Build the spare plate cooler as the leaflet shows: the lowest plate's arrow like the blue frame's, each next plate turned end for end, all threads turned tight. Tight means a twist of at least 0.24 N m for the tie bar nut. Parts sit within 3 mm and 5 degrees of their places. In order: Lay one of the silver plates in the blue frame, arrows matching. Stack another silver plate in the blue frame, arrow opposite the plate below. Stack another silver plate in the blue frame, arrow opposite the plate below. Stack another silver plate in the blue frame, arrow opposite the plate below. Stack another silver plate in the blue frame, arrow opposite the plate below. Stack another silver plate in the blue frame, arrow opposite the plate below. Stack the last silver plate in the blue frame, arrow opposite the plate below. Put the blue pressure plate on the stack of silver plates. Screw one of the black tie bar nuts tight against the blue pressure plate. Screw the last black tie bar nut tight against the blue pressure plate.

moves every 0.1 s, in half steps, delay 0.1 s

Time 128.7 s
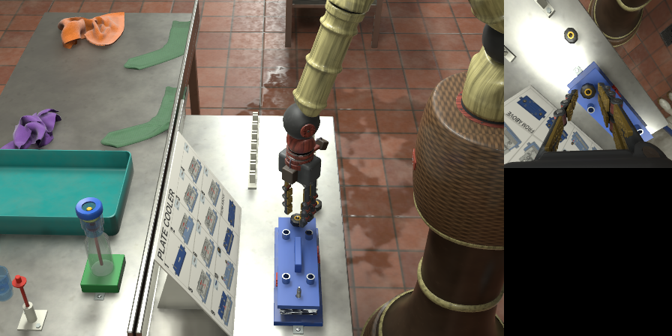C540 R524800558500600500588500453044e567636572

R503496503500370500500
R504496501500370500500
R503498500500370500500
R503496500500370500500
R501496501500370500500
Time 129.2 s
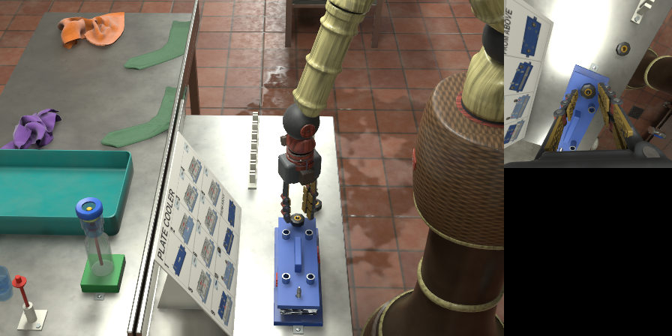C540 R524800558500600500581500559044e567636572

R501496501500370500500
R503500503500376500478
R504510501500400500500
R503520503499432501500
R501518501499466501500
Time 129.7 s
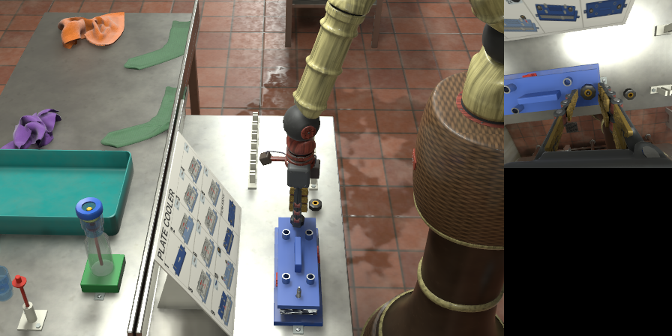C540 R524803558500600501502499600043e566638571

R501506501500488500500
hold
hold
hold
hold
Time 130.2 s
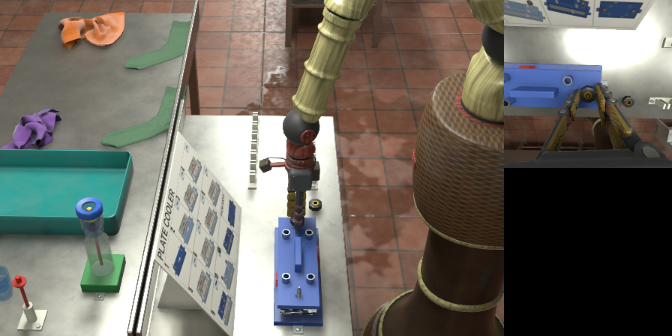C540 R524804558500600501496499600033e566639571

R503496500499550501500
R503496500499598501500
R503496500500626500500
R503496500500628500500
R503496500499630501500
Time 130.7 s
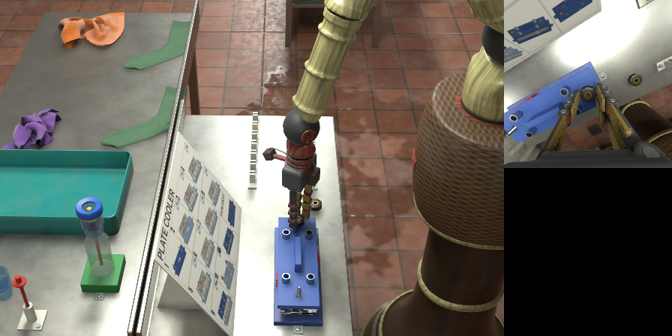C540 R524804558500600501565500576033e566639571

R503496500499630501500
R501496501499630501500
R500496500499630501500
R500496500499628501500
R500496500499628501500
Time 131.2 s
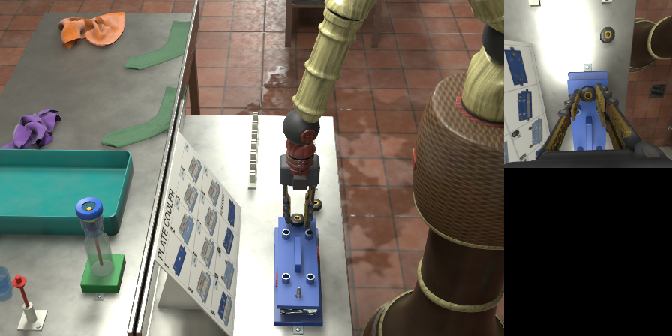C540 R524804558500600501597500476033e566639571

R500496500499628501500
R500496500499628501500
R501496501499628501500
R501496501500630503500
R500496503501630501500
